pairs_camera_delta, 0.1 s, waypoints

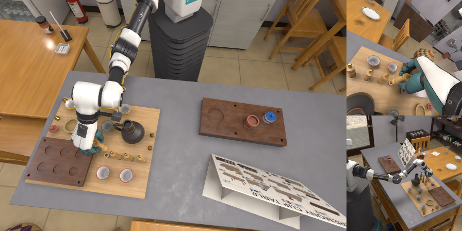R -284 112 606, -3 41 91, -38 84 -39, 13, tips 15 31 124, 25 58 126, 7 61 125, -10 41 58, -21 40 52. Base. Camera 791, 3 -40 -91

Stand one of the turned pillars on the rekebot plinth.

position x=+68 y=-37 z=-16 rotation rx=+0.6 ry=-4.5 rz=-10.7 grip=-13 thumb thumb_x=+4 thumb_y=+29 thumb_z=-12 index index_x=-4 index_y=-15 index_z=-6 middle middle_x=-2 middle_y=-14 middle_z=-6 ring ring_x=-1 ring_y=+1 ring_z=-2 little little_x=+0 little_y=+0 little_z=+0 | base forward=+0 left=-1 turn_left=+0.0
